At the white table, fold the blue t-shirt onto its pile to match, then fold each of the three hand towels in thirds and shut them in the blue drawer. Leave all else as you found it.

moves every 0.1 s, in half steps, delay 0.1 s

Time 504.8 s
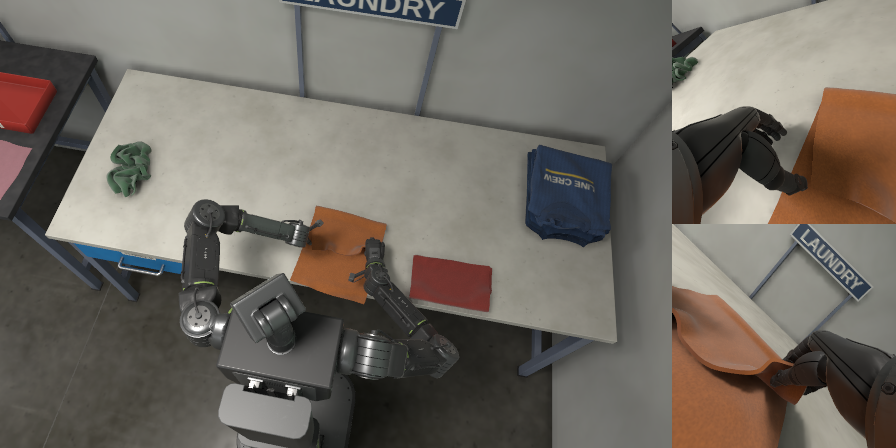C563 R534905435501587550501450587000t514533606i519547607m504544607r489538603l477540592e576866332 L477902444533594500559479422061t512497604i517424605m504424606r489424602l477424591e410820416

L503484492500538513500t500498500i501500500m500500499l500501500
L504484491500542513500t500493500i500504500m500503500r500502500l500501500
L504482491500544513500t500502500i500501500e499474502
L504482491500544513500t500501500i500502500r500502500l500501500e499472502
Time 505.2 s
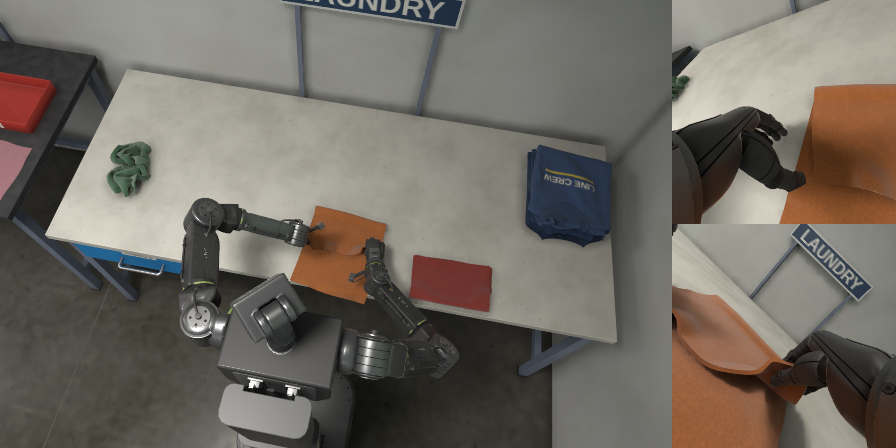C563 R534905435501587550501450587000t514533606i519547607m504544607r489538603l477540592e576866332 L477900443527596495546482413054t513492604i518426605m504425605r489426602l477425591e410818416

L504482491500544513500m499502500e502472501
L504482491500544513500t500499500i500502500m499502500r500502500l500502500e502474501
L504482491500542513500t500495500m500501500e500474500
L504484491502542514500t500499500m500501500e500476500
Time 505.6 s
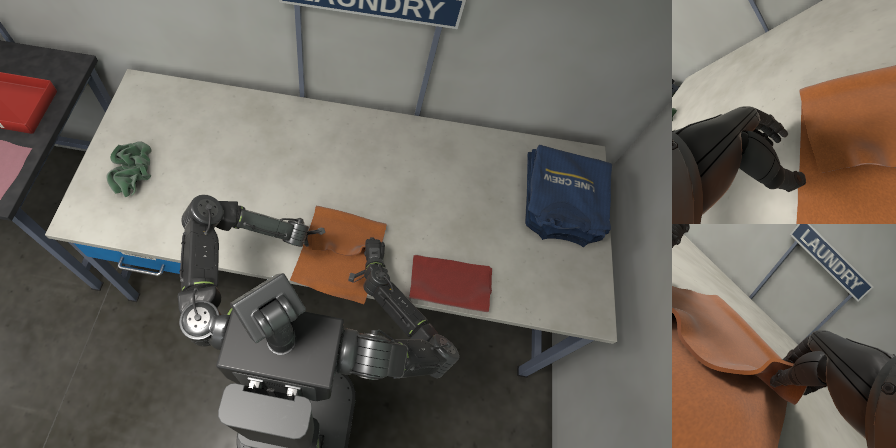C563 R534905435501587550501450587000t514533606i519547607m504544607r489538603l477540592e576866332 L478898442518598489525485404052t513493604i518428605m503428605r489428602l477426591e410813416

L504488488504542511500e500482500
L506492485510542507500t500502500e496486499
L506496485513542502500e496490499
L506498485514542501500
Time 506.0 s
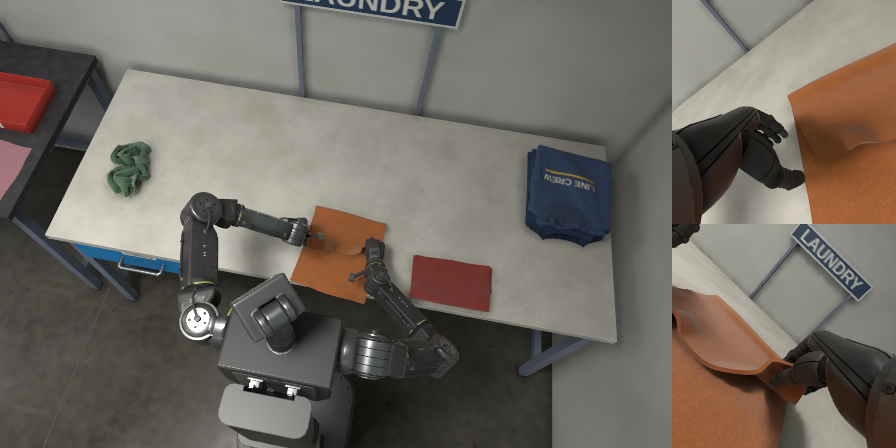C563 R534905435501587550501450587000t514533606i519547607m504544607r489538603l477540592e575866332 L478896440509599488503488401049t513491604i518429605m503429605r489429602l477427591e410810416

L506498485514542501500
L508500483514542501500e481510498
L508500483514542501500e474520498
L508498483514542501500
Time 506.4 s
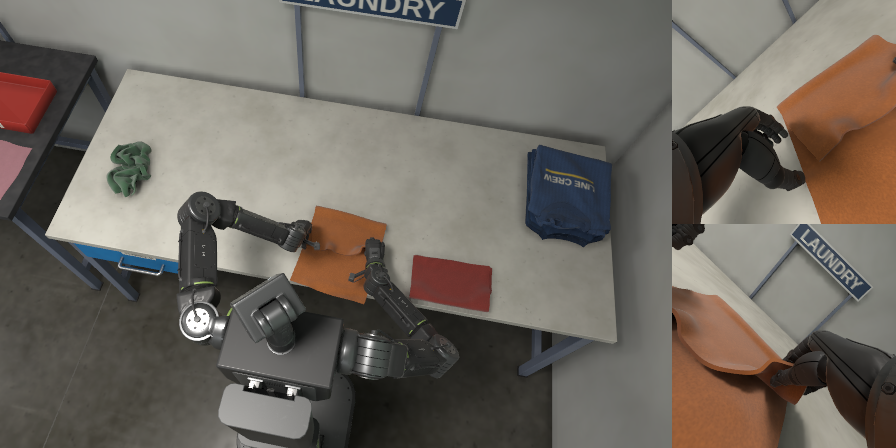C563 R534905435501587550501450587000t514533606i519547607m504544607r489538603l477540592e575866332 L480896438506600495480496402050t513492604i518429605m503429605r489429602l477427591e409809416

L506500485514542501500
L506500485514542501500
L508500483514542501500
L508500483516538499500t500499500r500501500
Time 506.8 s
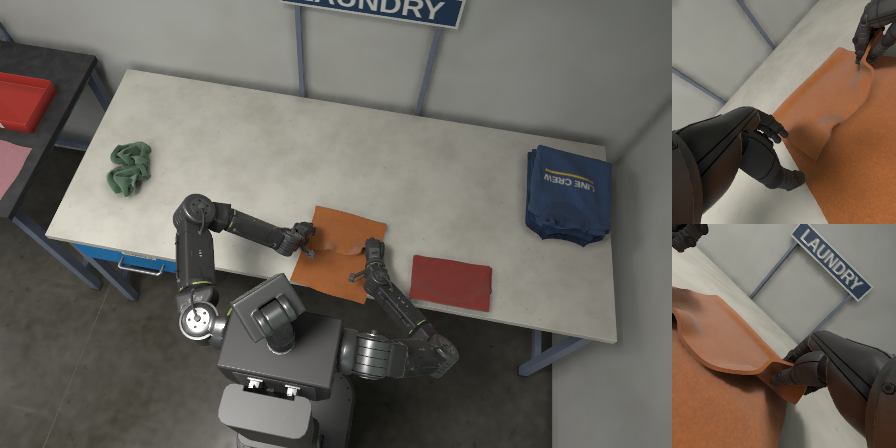C563 R533905435501587550501450587000t514533606i519547607m504544607r489538603l477540592e575866332 L481896436505600501457503410050t513492604i518429605m503429605r489429602l477427591e405811416

L514504485520526493500i500501500m500501500
L520508487526512485500i500500499r500501500l500501500
L524512488531500476500t500495500i500503500m500502500r500501500
L526512489533494472500t500499500i500501500m500501500r500501500l500501500
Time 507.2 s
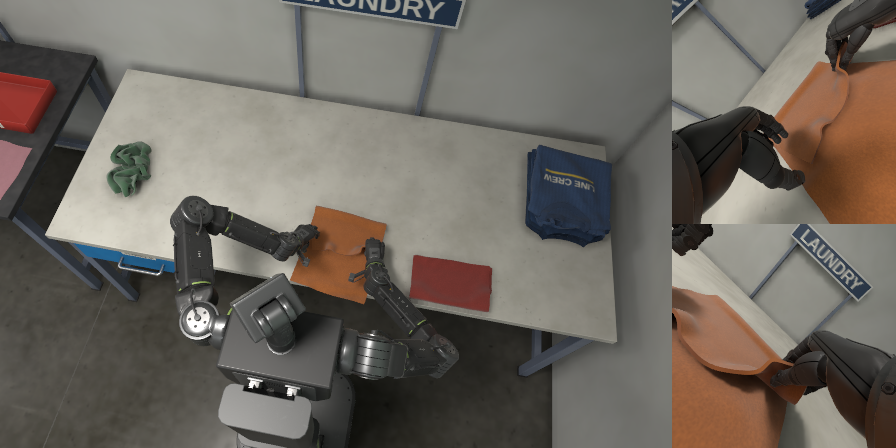C563 R534905435501587550501450587000t515533606i519547607m504544607r489538603l477540592e575866332 L483896434508599511443513419049t513491605i518430605m503430605r489429602l477428591e403814415

L528514489533492472500m500501500r500501500
L528514489533492472500t500499500i500501500r500501500l500501500
L530514487534492471500t500501500m500501500r500501500
L528516489533492470500t501500500r500502500l500502500
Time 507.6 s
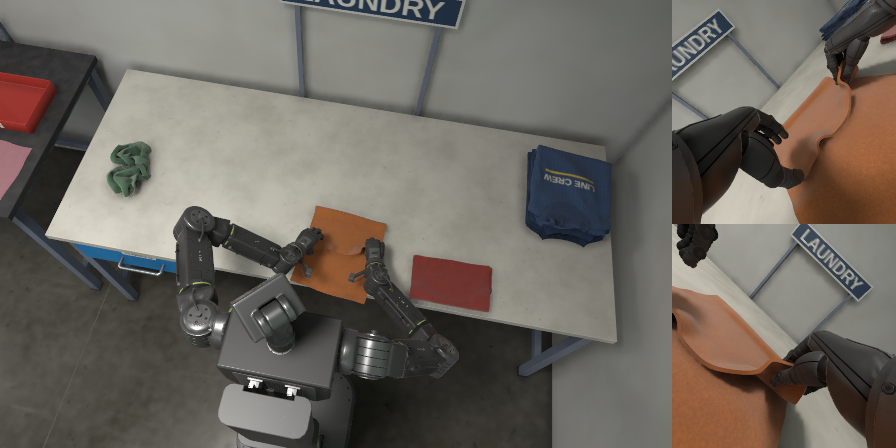C563 R533905435501587550501450587000t515533606i519547607m504544607r489538603l477540592e575866332 L488898434521594529449535422046t513489605i517431605m503431605r490430602l477429591e402827413

L528518489530486473500t500495500i500503500m500502500
L529520492525480476500t500498500i500501500m500502500r500502500e528590469
L526520495521474478500t500495500i500503500l500501500e530594463
L527522498520470480500t500501500i500501500l500501500e532598454
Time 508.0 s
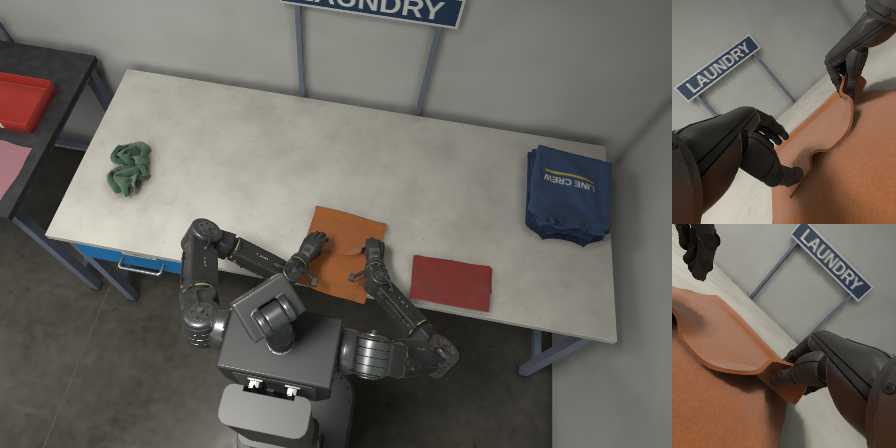C563 R534905435501587550501450587000t515533606i519547607m504544607r489538603l477540592e575866332 L493901433531584545461555426041t513487605i517434605m503433605r490432602l477431591e406840410

L527522498519470482500t500501500m500501500r500501500e535596449
L525522496517472480500e538590446
L518516496512480487500e527564458
hold
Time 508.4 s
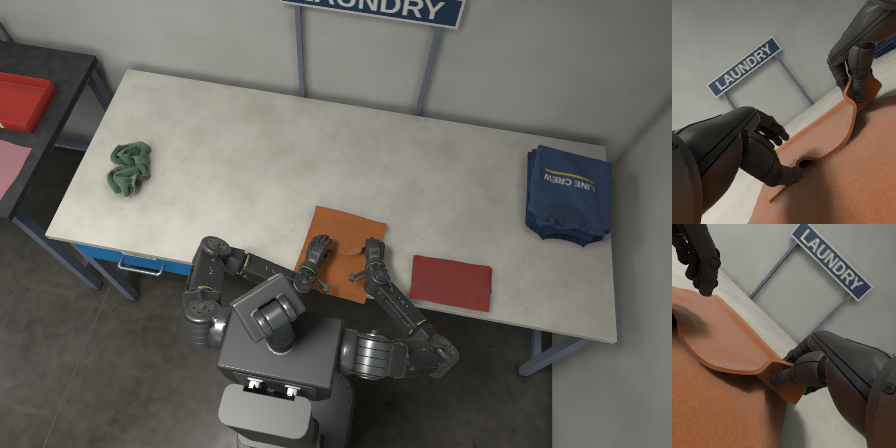C563 R534905435501587550501450587000t515533606i519547607m504544607r489538603l477540592e575866332 L498904433531575558478565427040t513487605i517435605m503434605r490434602l477432591e411855403

L501502498
L498500499501498498500
hold
L498498499
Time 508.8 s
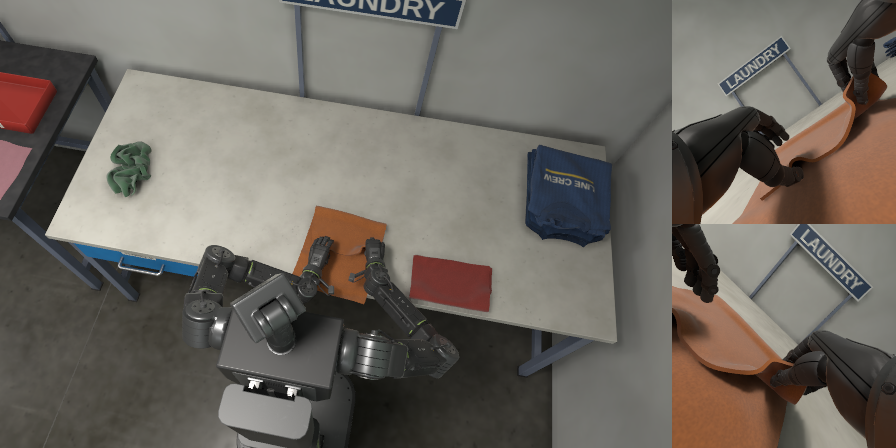C563 R534905435501587550501450587000t515533606i519547607m504544607r489538603l477540592e575866332 L499905433530572562484568429040t513487605i517435605m503434605r490434602l477432591e413860399

L500500500
L502502504e501506496
L504504508e502512491
L506506512e501514488
L505506514e501514488
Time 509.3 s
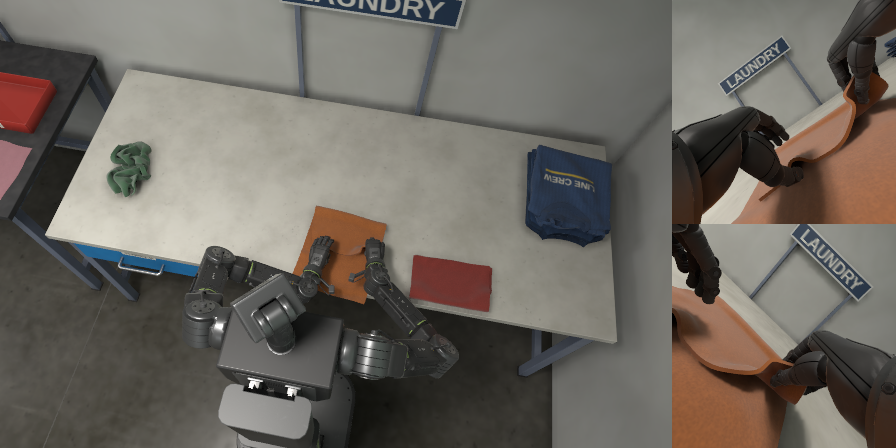C563 R534905435501587550501450587000t515533606i519547607m504544607r489538603l477540592e575866332 L499906434530572562485568429040t513487605i517435605m503434605r490434602l477432591e413861399

L504504515e501512488
L504502515e500512490
L502500517e500510490
L501498518e499510492
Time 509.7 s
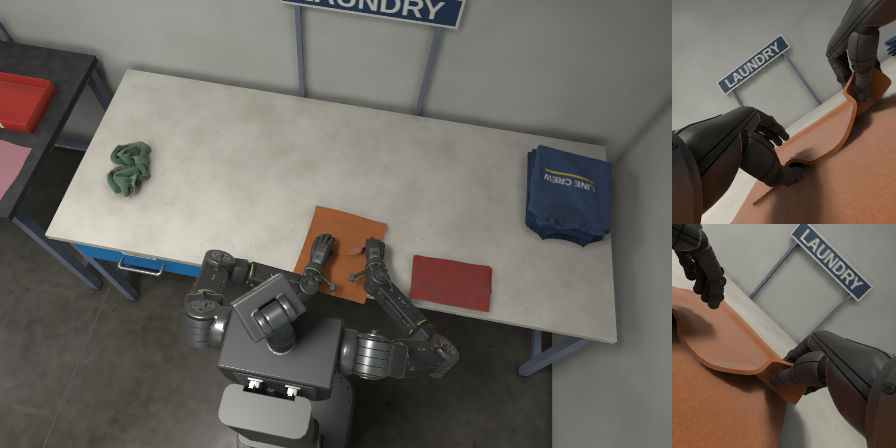C563 R534905435501587550501450587000t515533606i519547607m504544607r489538603l477540592e575866332 L500907436530572562485568428040t513487605i517435605m503434605r490434602l477432591e413863397

L501498518e499510492
L502498517e502510491
L502498517e502510491
L500496517i500499500e499506494
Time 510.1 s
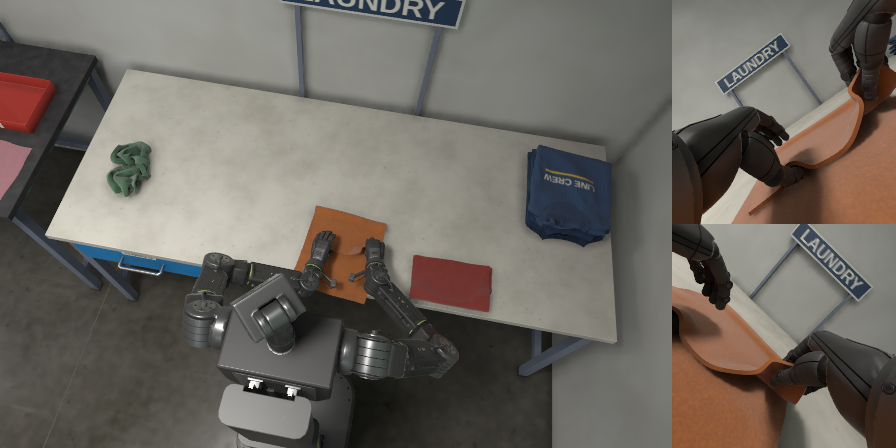C563 R534905435501587550501450587000t515533606i519547607m504544607r489538603l477540592e575866332 L501907440530572562485568428040t513487605i517435605m503434605r490434602l477432591e413864395

L494496515502502501500
L487494518503504502500t500501500r500499500
L484492515502504504500
L482492514502504504500t500501500i500499500m500499500l500499500
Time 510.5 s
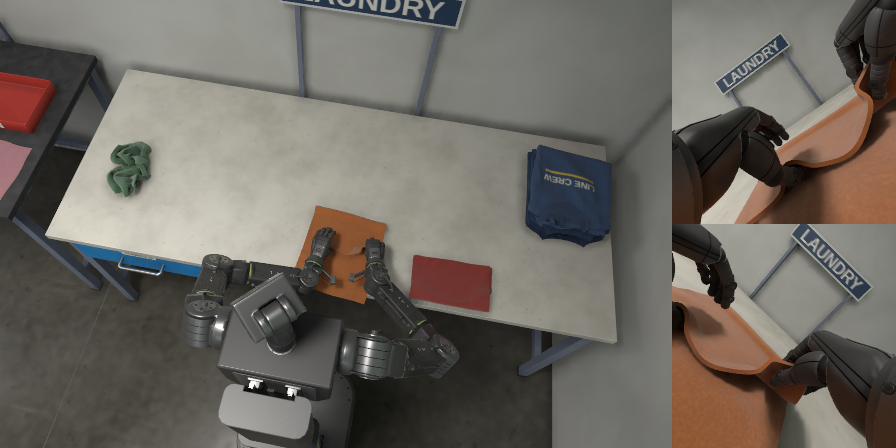C563 R534905435501587550501450587000t515533606i519547607m504544607r489538603l477540592e575866332 L501906442530572562484568429041t513487605i517434605m503434605r490434602l477432591e412865395

L480492510t500501500
L480494507t500501500i500499500r500499500l500499500
L476494505t500501500i500499500m500499500
L476494505t500501500i500499500r500499500l500499500
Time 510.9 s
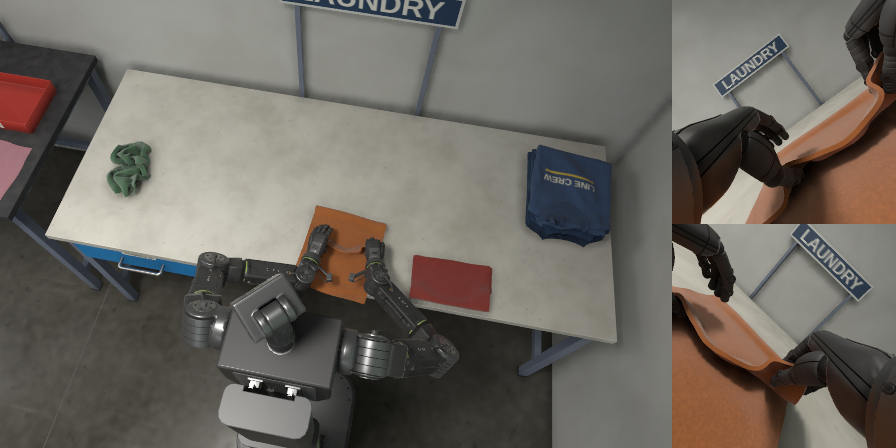C563 R534905435501587550501450587000t515533606i519547607m504544607r489538603l477540592e575866332 L497905445530572562481569430043t513488605i517433605m503433605r490432602l477431591e408863396

L476494505t500501500
L480494503
hold
hold
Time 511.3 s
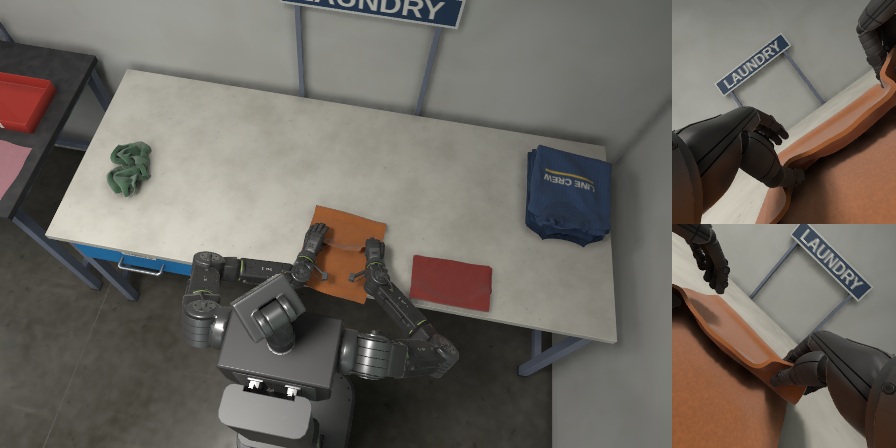C563 R534905435501587550501450587000t515533606i519547607m504544607r489538603l477540592e575866332 L494905445530572562481569430044t513489605i518432605m503432605r490432602l477430591e406862396

hold
L498500499
hold
Lt500499500i500501500l500501500
L494500501
L488500503t500498500i500502500m500502500r500502500l500502500
